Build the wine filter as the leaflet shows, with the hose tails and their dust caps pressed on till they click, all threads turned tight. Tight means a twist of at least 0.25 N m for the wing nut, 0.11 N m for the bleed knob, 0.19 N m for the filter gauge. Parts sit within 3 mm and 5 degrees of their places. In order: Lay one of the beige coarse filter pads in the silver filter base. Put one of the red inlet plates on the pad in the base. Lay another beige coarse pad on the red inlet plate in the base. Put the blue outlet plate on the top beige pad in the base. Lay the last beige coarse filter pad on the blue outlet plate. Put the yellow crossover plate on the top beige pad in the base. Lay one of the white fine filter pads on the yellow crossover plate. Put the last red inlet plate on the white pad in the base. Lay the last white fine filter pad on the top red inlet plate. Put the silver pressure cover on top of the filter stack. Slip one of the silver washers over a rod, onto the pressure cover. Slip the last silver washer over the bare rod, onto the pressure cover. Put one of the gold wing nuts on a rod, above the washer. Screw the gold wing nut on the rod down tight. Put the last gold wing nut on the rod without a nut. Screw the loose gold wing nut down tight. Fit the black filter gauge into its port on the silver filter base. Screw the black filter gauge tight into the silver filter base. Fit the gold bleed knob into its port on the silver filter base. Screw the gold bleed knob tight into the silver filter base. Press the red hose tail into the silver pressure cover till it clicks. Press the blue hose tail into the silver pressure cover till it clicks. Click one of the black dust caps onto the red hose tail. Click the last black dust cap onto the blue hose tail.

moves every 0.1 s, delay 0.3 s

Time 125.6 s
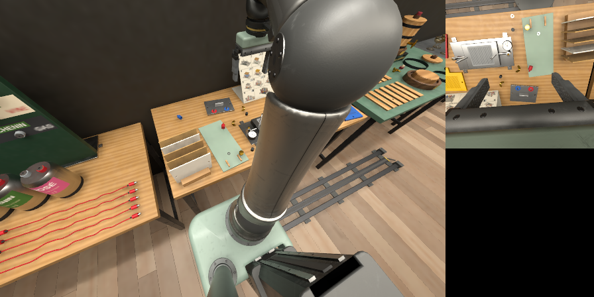C556 R528573379500600500409500458110e529516288

hold
R482514497496509503460
R464529494491519507460
R457533493487525508460
R458531492485527508460
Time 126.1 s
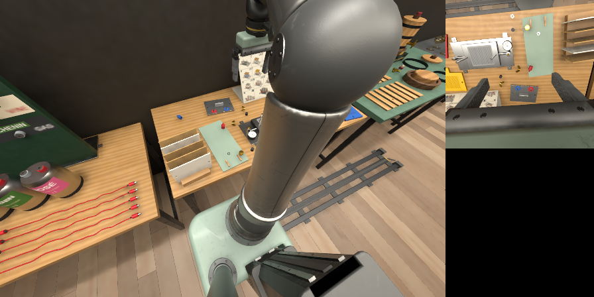C556 R527573379499600499408499460109e529516288

R457532491484527507470
R458531492484527506500
R461529493485523504500
R467525494488517503500
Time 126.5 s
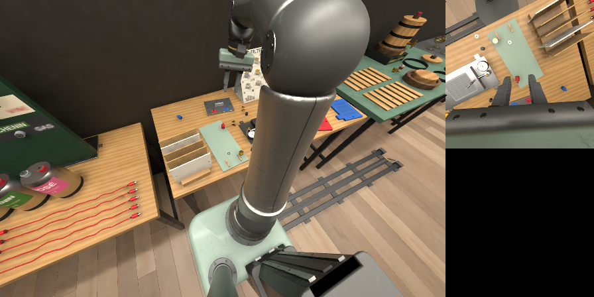C556 R509588375484597482401484499026e528517296

R481515497493509502500
R495504499
R500499500
hold
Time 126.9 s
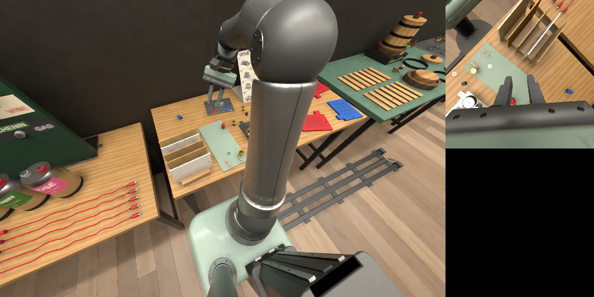C556 R493600372472591469407482533026e527520304

hold
hold
R501500500
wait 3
R482509495499510497500
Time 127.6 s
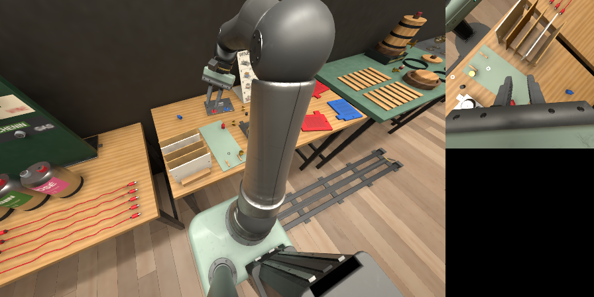C556 R492600372471591469407482533026e526520305

R464519491498521494500
R456523488498527493500
R457523489497530493500
R456524489497531493500
R457526489497530494500
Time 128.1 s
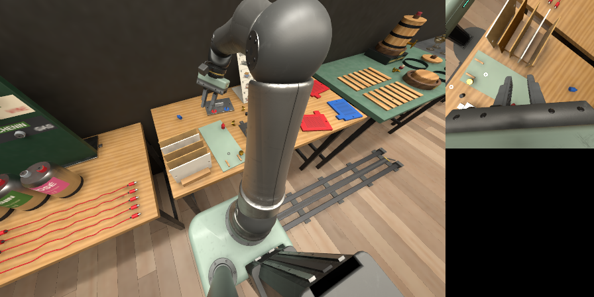C556 R485604370471591472413487548026e524520304

R469526491498521496500
R482523495499512498500
R492514499499506499500
hold
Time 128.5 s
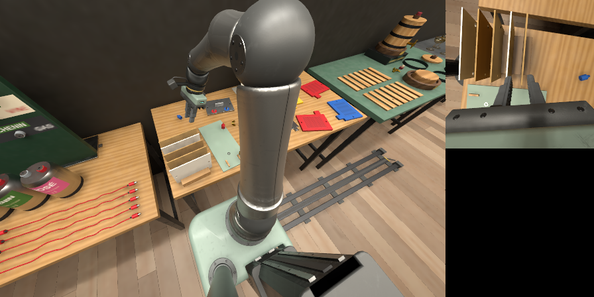C556 R465615365470594481443498582026e519520303

hold
hold
R498515498
R496530497501499501500
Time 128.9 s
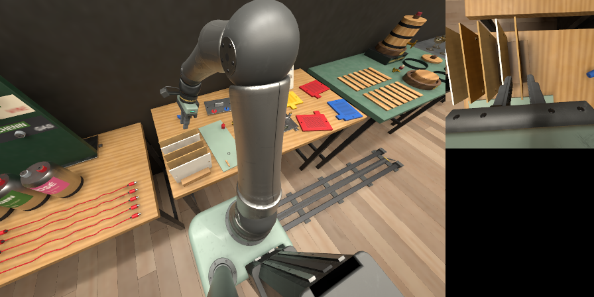C556 R460622363470594483452501588026e516521305

R495530498
R497522498
R498515498
R499510499
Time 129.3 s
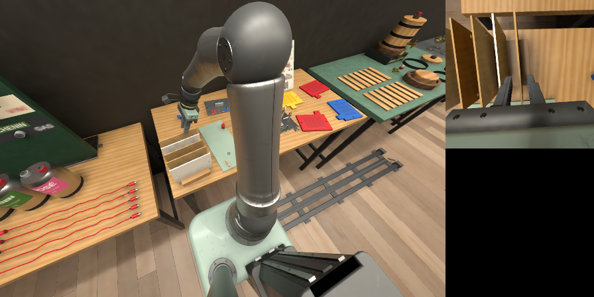C556 R459630362470594484452500587026e515522308

R499505500
hold
R500500500
R500500500500500500494
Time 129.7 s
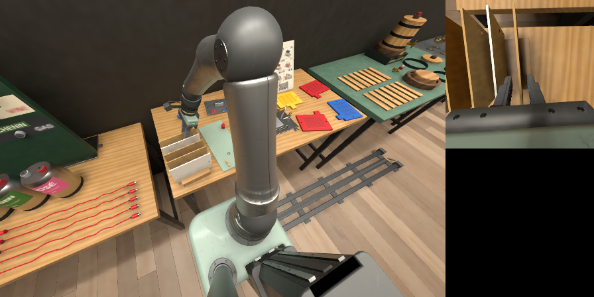C556 R458636362470594484452499587026e514524312

R500500500
R500500500500500500494
hold
R500500500500500500495
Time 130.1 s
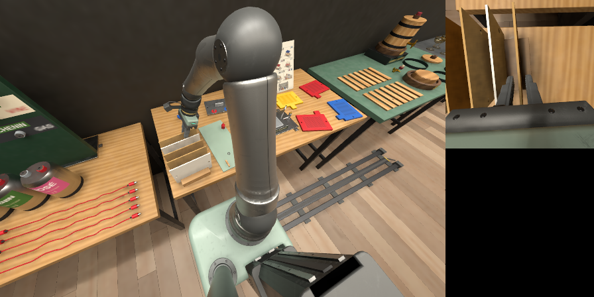C556 R458636362470594484452499587020e513524312

hold
R500500500500500500497
hold
hold
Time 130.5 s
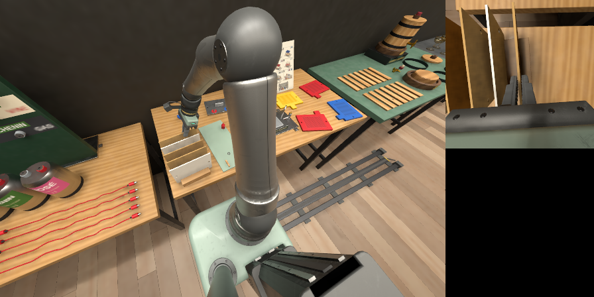C556 R458636362470594484452499587007e513524312

hold
R508482502500500500497
R519466504501500501500
R535473509508499507500
R548490514514499512504
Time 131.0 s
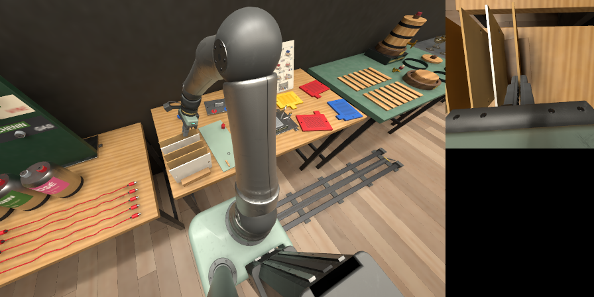C556 R459635362470594484451500587003e514524312

R554498516518499515500
R552500517521499516500
R549501516523500515500
R546501515523500515500
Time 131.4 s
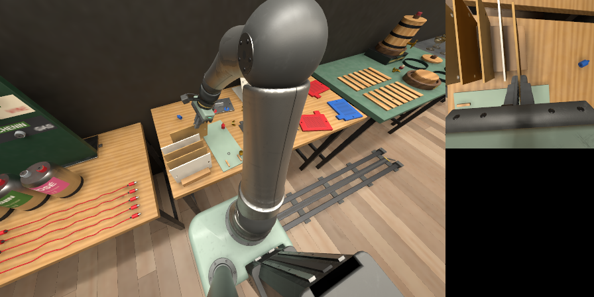C556 R476626367457590497452480585003e522519301

R545500515524500514500
R547500517526501514500
R550498517528502514500
R553497517530503514500e541516530
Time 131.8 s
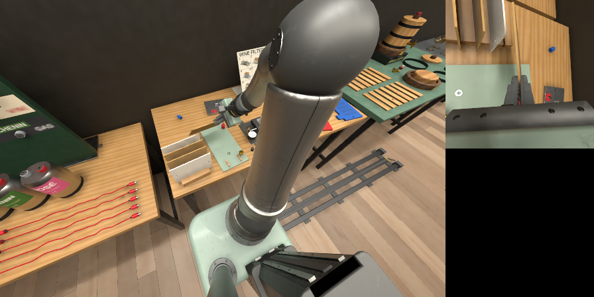C556 R495626373439576523460446574003e531517296

R555497517530504513500
R558498517529506512500
R558498516526506510500
R559499514523506509500
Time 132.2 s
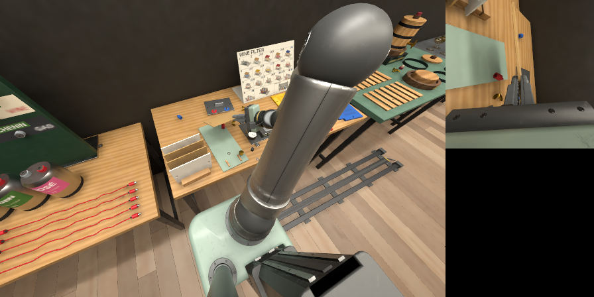C556 R520625382426540554481411541003e544522306

R559500514518505507500
R558502514510503504500
R557503513
R558504512501501500500
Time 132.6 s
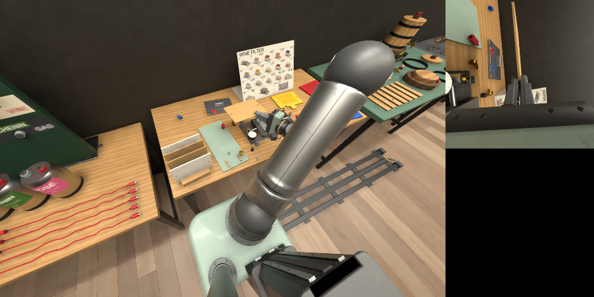C556 R547625389428506569498400506003e566536319

R554506511
R545508510
R533509508
R517512504
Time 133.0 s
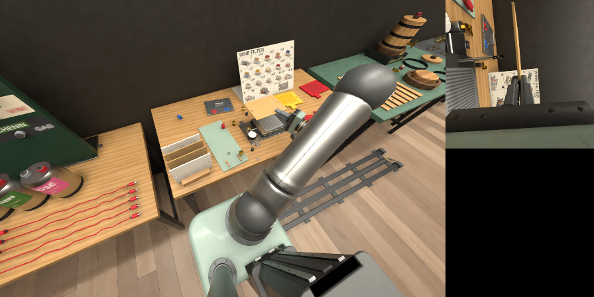C556 R572626395429500571500400499003e580547322

R506512501
hold
hold
R499500500
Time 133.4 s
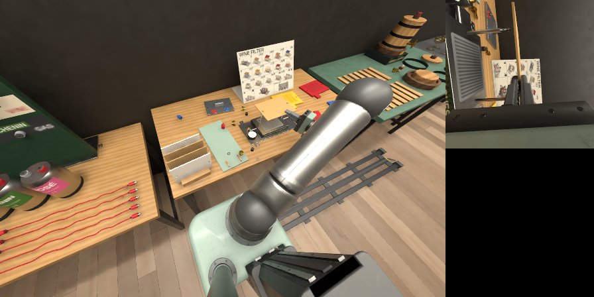C556 R585631398429500571500400499003e587555324

hold
hold
R499503500500499501500
R499506499499499501500
R500508500498500500500
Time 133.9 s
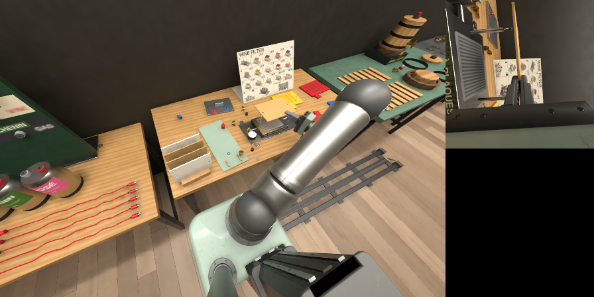C556 R585632398430500571500400499003e588556325

R500510500496500499500
R500512500494500497500
R500512500494500497500
R500507500496500498500
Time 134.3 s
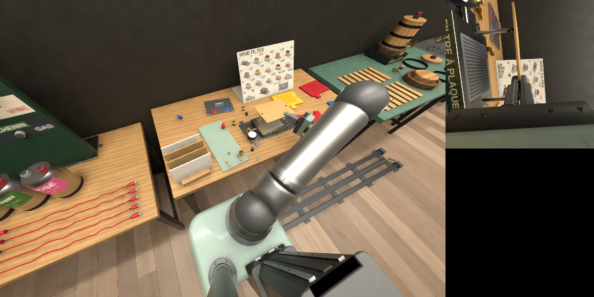C556 R584635397429501571500400502003e588558325

hold
hold
hold
hold
